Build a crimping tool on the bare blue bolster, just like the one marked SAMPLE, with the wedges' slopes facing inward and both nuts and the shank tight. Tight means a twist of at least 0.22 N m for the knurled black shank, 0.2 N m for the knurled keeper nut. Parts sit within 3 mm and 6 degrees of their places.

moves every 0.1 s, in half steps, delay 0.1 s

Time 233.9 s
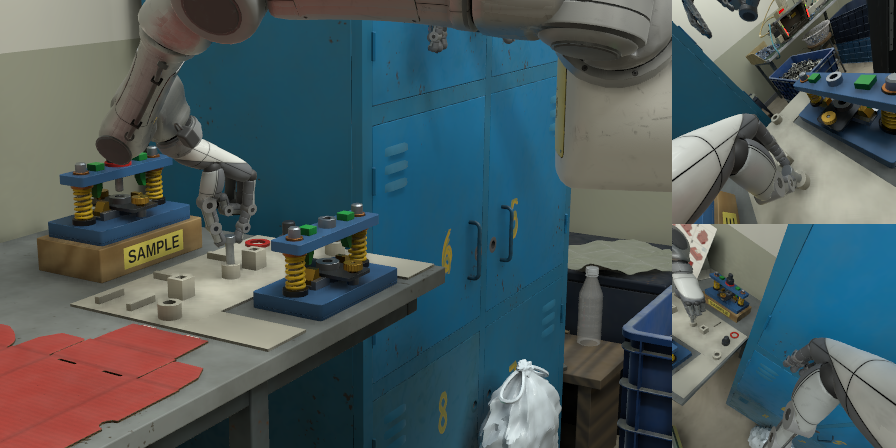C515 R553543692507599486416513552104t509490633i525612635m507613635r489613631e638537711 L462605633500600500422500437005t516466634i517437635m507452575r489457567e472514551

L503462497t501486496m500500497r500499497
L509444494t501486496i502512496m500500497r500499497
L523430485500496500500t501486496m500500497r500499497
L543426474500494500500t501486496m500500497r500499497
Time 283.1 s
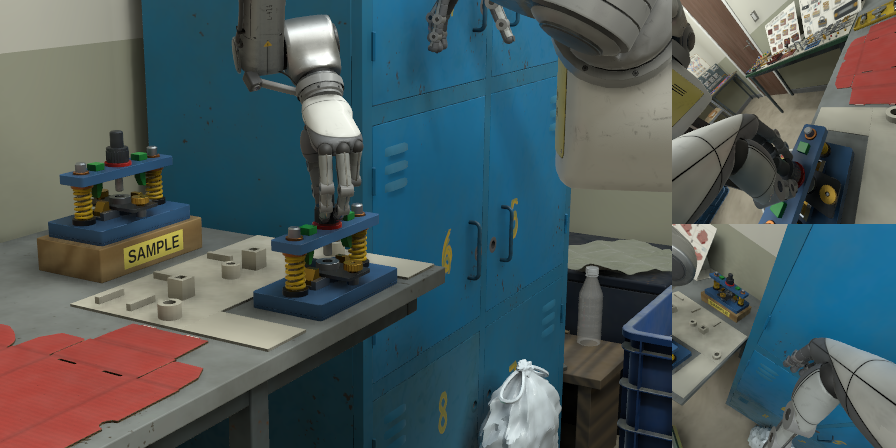C515 R553543692507599486416513552104t509490633i525612635m507613635r489613631e638537711 L496591614501600500486500599026t515471634i526429635m507429635r489454560e490490573

L502498498498608502500t499483495e510496510
L502498498500602502500t499487497i499506499m500506498e502494500
L503498497500568502500t500495499i500502500m500502500
L502498498500530502500t500499500i500499500m500499500
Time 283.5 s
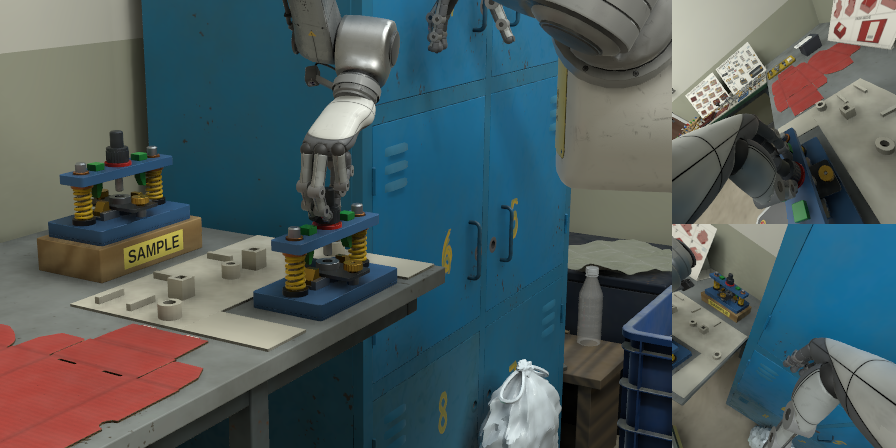C515 R553543692507599486416513552104t509490633i525612635m507613635r489613631e637537711 L496591614501600500552500586027t515472634i526429635m507429635r489454560e490489573

Lt500501500
L502498498500496500500i500499500m500499500
L502498498500456500500i500499500m500499500
L502498498500414500500t500502500i500496500m500497500
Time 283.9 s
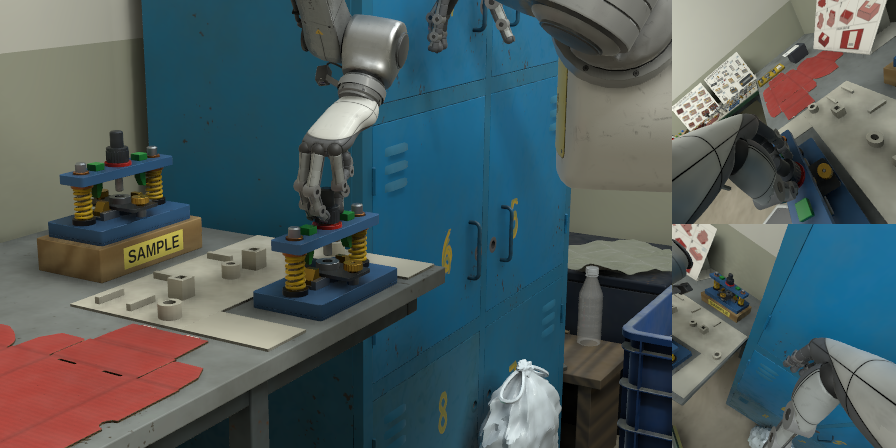C515 R553543692507599486416513552104t509490633i525612635m507613635r489613631e638537711 L496591614500600500543500590030t515473634i526427635m507427635r489454560e489490573

L502500498500396500500t499506500i500492500m500493500r500501503
L500500498500392500500i499494500r500502506
L501500496500392500500t499503500r500503507
L501500496500392500500r500501506
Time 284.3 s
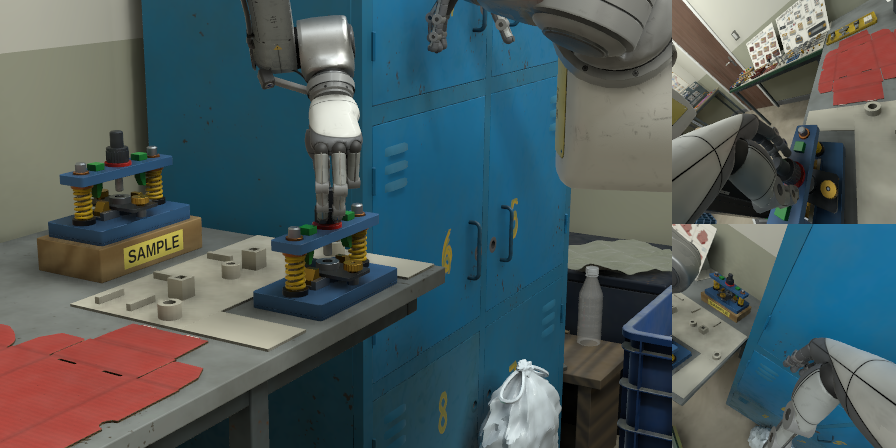C515 R553543692507599486416513552104t509490633i525612635m507613635r489613631e638537711 L496591614500600500476500597042t514478634i526421635m507421635r489456565e485498570

L502498498502392498500r500500505e458528440
L502498498502392498500r500500503
L501498496502392500500
L501498496502390500500
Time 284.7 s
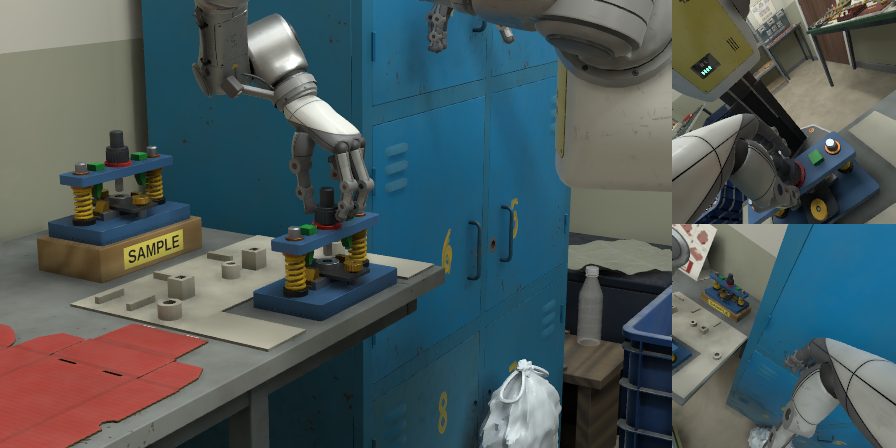C515 R553543692507599486416513552104t509490633i525612635m507613635r489613631e638537711 L496591614499600499409500540042t514479634i525420635m507420635r489457571e474503553

L501498496502392500500e467494407
L502498498504392499500
L502498498504390499500
L502496498504392499500
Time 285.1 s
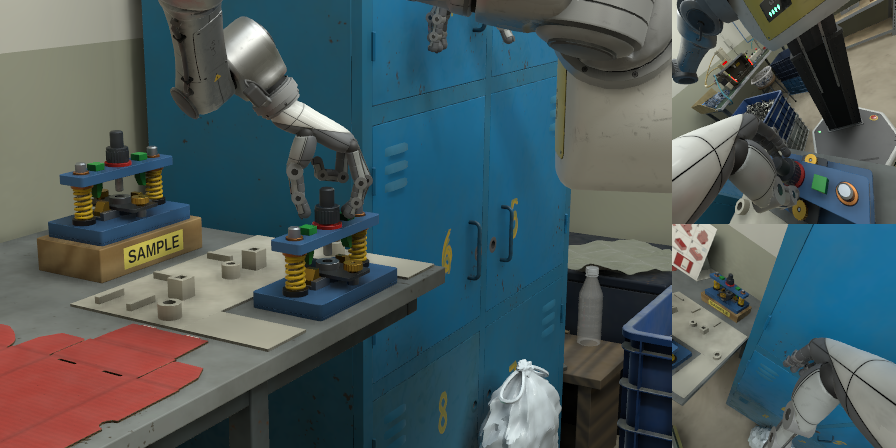C515 R553543692507599486416513552104t509490633i525612635m507613635r489613631e638538711 L496591614499600499404499471042t514479634i525420635m507420635r489457571e469501538

L502496498504392499500
L503498497504392499500
L503496497504392499500
L504496499502392500500
